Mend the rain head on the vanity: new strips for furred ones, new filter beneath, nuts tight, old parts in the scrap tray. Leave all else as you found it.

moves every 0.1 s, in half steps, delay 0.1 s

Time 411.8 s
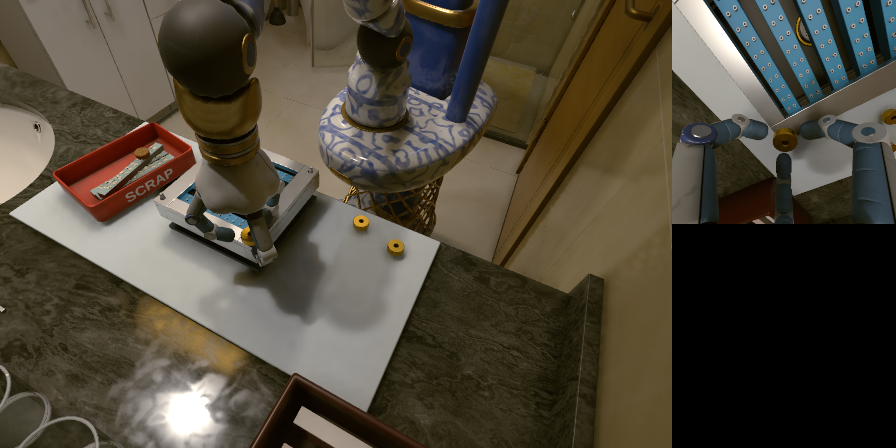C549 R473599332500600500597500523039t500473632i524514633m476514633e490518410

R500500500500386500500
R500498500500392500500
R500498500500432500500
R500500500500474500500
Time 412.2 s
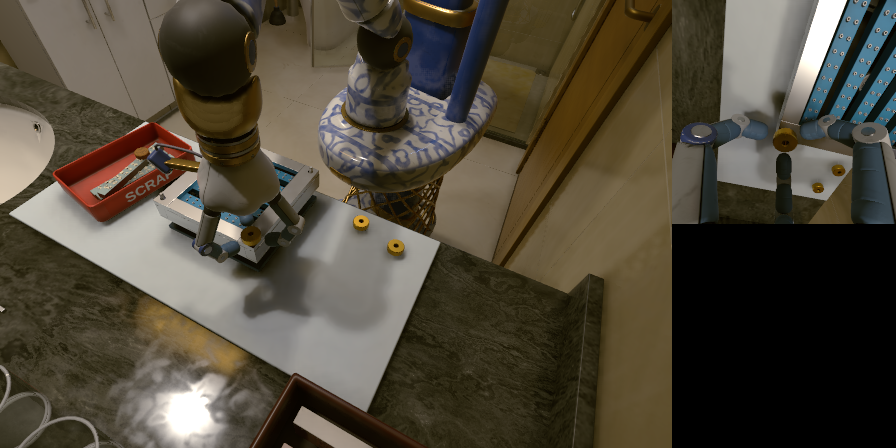C549 R473599332500600500561500579039t500473632i524514633m476514633e486520411

hold
hold
Rt500504500i497498500m503499500
Rt500506500i495497500m505498500
Rm505497500
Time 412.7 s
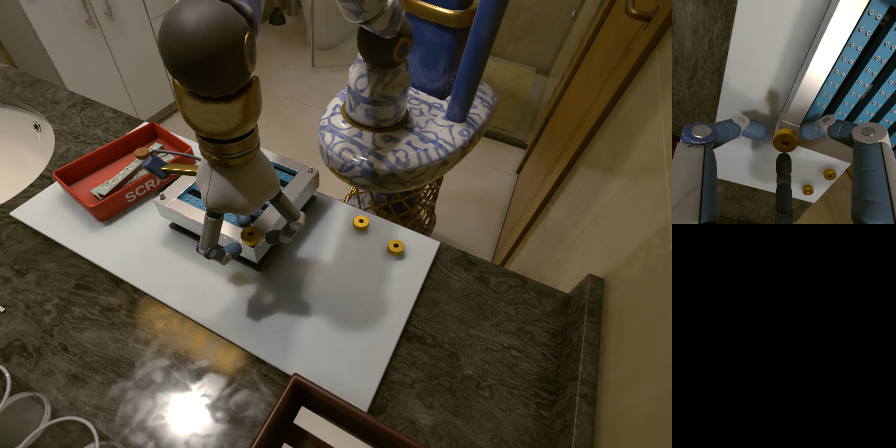C549 R474599332501600500557500582037t500474633i523513633m477513633e485520411

Rt500504500i495497500m504497500
Ri495497500m504497500
Rt500503500i495497500m505497500
Rt500503500i500500499m505497500
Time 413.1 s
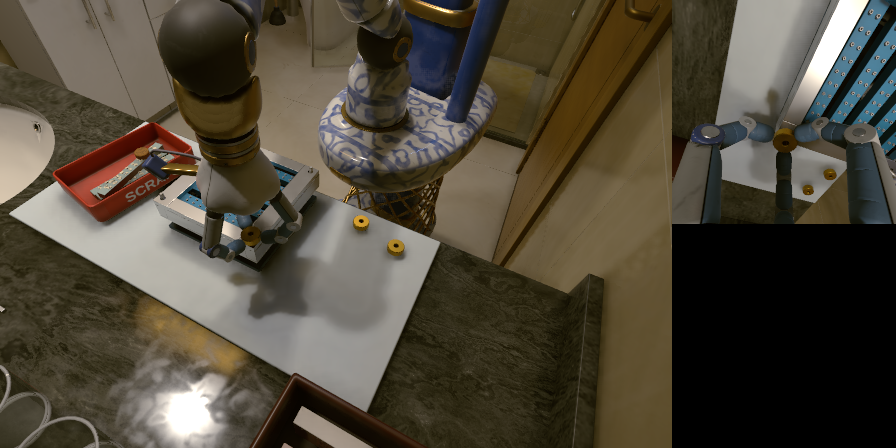C549 R473599332501600500557500582024t500480633i517510634m483510633e485520411

Rt500504500m500500499
Rt500499499i497498498m502499498
Rt500501499i493496497m505497497
R500500500500508500500t500502498i492496496m507496496
R500500500500548500500t500501499i495497498m505498498
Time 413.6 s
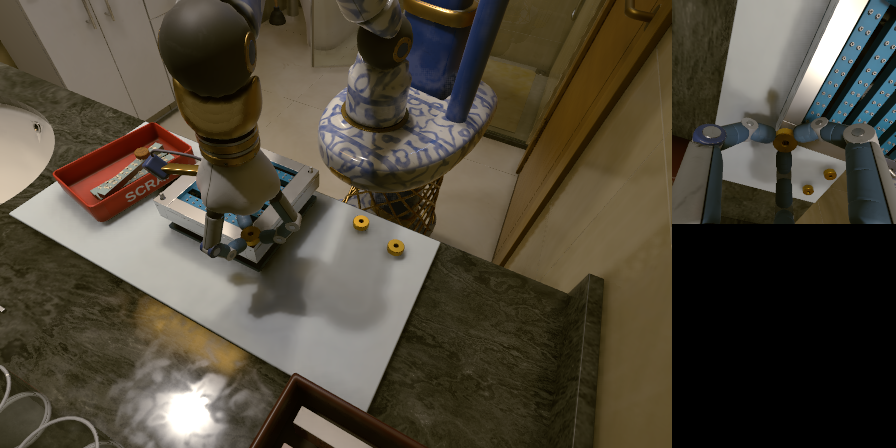C549 R474599332501600500557500582022t500481632i517510633m484509633e485520411

R500500500500592500500t500501499i495498498m505498498
R500498500500614500500i494498497m505497497
R500498500500616500500t500502499i493498497
R500500500500616500500
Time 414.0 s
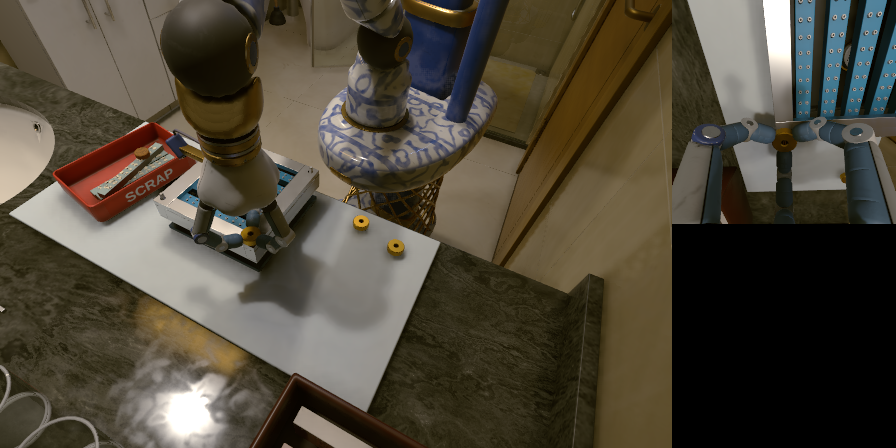C549 R474599332500600500596500529022t500481632i517509633m484509633e491518410

R500500500498618499500
R500498500498616499500
R500498500501616498500
R500500500501618498500
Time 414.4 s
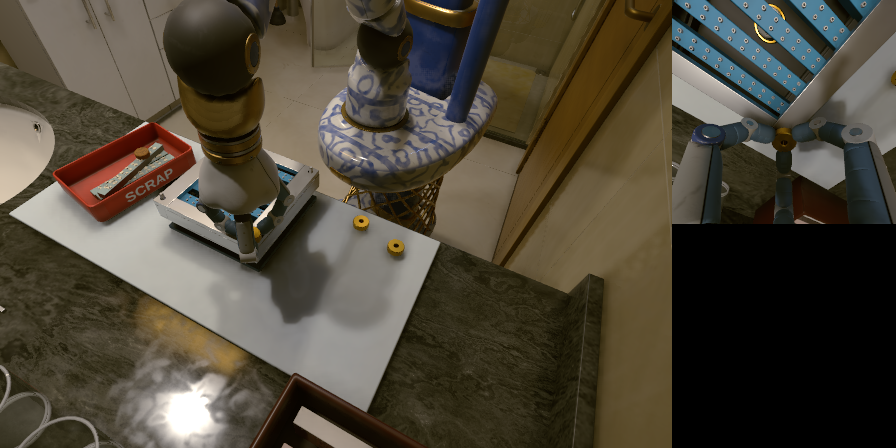C549 R474599332500600499590500456021t500481632i517508633m484509633e494517409

R500500500500618500500
R500498500500616500500
R501498498498616499500
R500500500498616499500
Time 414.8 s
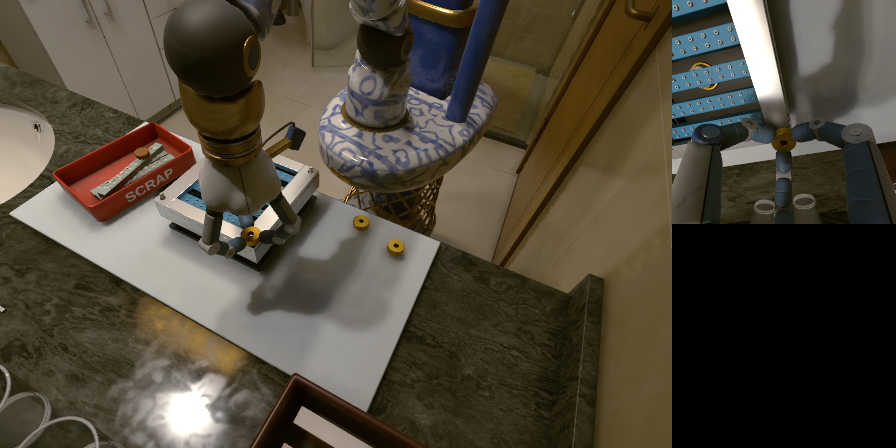C549 R473599332499600500515500401021t500481632i517508633m484509633e500516407

R500500500501618498500
R500498500501618498500
R500498500500616500500
R500500500498616499500
